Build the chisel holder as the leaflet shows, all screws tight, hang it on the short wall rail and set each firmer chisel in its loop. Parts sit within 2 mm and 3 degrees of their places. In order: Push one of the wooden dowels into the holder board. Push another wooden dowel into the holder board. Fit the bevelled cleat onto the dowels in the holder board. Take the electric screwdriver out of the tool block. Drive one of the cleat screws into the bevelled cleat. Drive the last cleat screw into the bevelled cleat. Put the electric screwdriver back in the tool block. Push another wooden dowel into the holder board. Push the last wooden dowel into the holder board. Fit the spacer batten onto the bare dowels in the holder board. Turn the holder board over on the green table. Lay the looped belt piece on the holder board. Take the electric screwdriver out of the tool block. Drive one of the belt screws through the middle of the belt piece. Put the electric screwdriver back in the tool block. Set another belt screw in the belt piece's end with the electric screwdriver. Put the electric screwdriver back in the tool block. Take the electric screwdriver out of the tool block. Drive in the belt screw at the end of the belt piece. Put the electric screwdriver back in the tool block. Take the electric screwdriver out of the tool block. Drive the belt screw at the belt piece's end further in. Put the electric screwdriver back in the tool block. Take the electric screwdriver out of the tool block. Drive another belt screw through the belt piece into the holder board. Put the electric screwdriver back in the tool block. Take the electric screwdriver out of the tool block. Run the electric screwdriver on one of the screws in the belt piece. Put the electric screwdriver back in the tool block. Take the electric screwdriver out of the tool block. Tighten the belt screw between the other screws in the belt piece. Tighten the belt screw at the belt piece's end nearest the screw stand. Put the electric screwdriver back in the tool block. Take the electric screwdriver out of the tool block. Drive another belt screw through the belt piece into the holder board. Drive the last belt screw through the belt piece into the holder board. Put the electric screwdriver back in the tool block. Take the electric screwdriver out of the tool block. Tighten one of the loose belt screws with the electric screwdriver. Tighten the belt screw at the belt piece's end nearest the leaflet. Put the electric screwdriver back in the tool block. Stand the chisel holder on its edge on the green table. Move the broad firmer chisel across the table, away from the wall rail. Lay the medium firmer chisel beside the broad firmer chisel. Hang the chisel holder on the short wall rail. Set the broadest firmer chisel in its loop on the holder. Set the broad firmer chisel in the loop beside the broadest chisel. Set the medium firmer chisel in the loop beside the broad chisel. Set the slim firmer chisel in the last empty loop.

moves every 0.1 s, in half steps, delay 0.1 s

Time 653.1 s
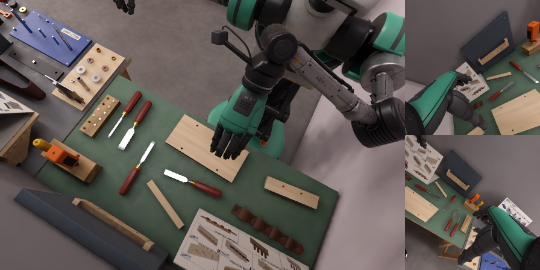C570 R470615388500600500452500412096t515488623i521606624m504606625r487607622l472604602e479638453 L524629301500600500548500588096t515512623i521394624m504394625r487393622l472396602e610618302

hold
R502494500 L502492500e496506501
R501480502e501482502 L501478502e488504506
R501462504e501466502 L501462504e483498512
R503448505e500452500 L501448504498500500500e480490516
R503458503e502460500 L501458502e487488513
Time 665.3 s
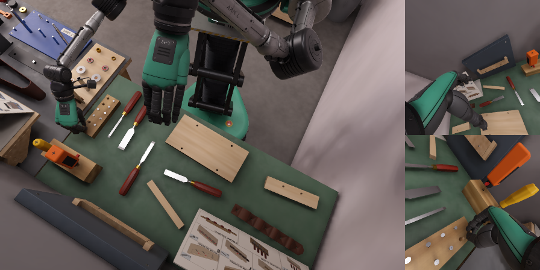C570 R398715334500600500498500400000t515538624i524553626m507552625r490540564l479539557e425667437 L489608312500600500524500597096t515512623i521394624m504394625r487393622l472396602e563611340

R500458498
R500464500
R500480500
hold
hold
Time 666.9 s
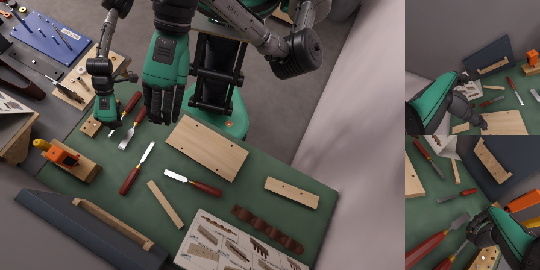C570 R437707336500600500498500400000t515538624i524553626m507552625r490540564l479539557e432672443 L489608312500600500524500597096t515512623i521394624m504394625r487393622l472396602e563611340

R613500508
R613500508
R612500505
R612500505
R614500506
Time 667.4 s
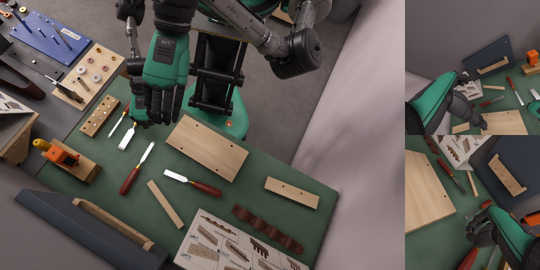C570 R466708338500600500498500400000t515538624i524553626m507552625r490540564l479539557e442680441 L489608312500600500524500597096t515512623i521394624m504394625r487393622l472396602e563611340

R613500508
R611498507
R612498505
R607502506
R581520504
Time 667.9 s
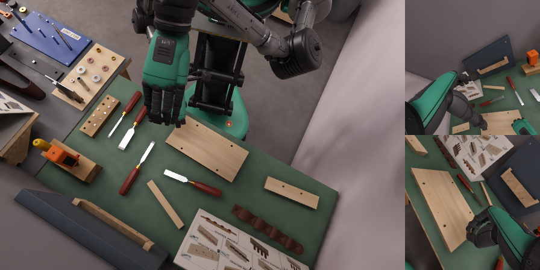C570 R495708339500600500498500400000t515538624i524553626m507552625r490540564l479539557e457686434 L489608312500600500524500597096t515512623i521394624m504394625r487393622l472396602e563610340

R552538504
R524530503
R508512502
hold
hold
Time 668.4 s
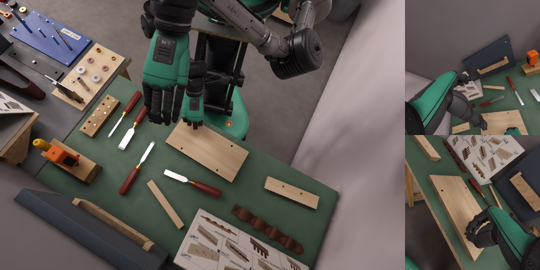C570 R508713340500600500498500400000t515538624i524553626m507552625r490540564l479539557e464688433 L489608312500600500524500597096t515512623i521394624m504394625r487393622l472396602e563611340

hold
R500504500
R500508500
R500510502
R500508500
R500504500
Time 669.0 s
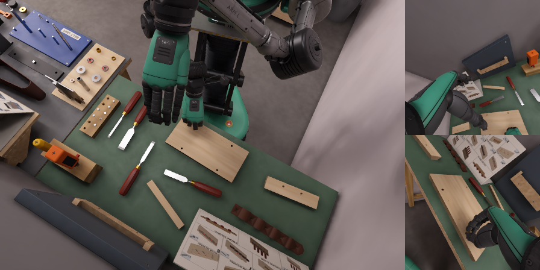C570 R508715340500600500498500400000t515538624i524553626m507552625r490540564l479539557e464688434 L489608312500600500524500597096t515512623i521394624m504394625r487393622l472396602e563611340

hold
hold
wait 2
R500504500
R500508500
R500510502
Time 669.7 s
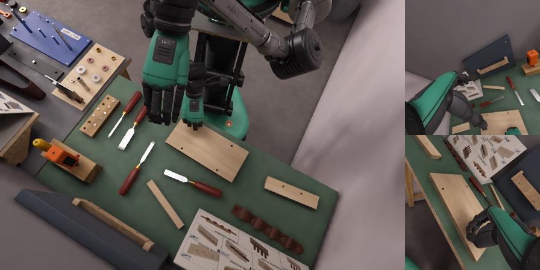C570 R508716340500600500498500400000t515538624i524553626m507552625r490540564l479539557e464688434 L489608312500600500524500597096t515512623i521394624m504394625r487393622l472396602e563611340

R501510502
hold
Ri500498499m500499499r500501499
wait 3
Rt500501500i499500500m500500501
Rt500497500i500505500m500506501r500499501l500500501
Rt500492500i501511500m500511500r500500502l500500502
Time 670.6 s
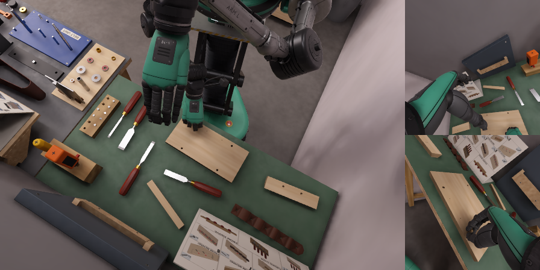C570 R508717340500600500498500400000t515538624i524553625m507552625r490541563l479539557e464688435 L489608312500600500524500597096t515512623i521394624m504394625r487393622l472396602e563611340

Rt500491500i500512500m500512500r500500502
Rt500493500i499508500m500509500r500500502
Ri499503500m500504500
hold
hold
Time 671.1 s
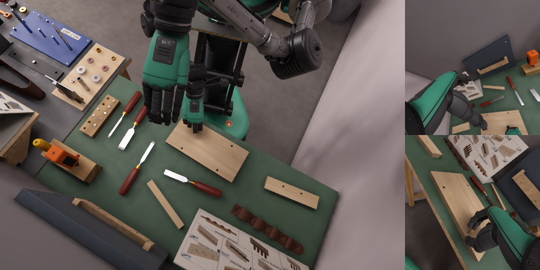C570 R508717340500600500498500400022t515529624i523565625m507566625r490540566l478539559e464688435 L489608312500600500524500597096t515512623i521394624m504394625r487393622l472396602e563611340

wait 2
R491480514
R484466527
R486476524
R495498511
hold
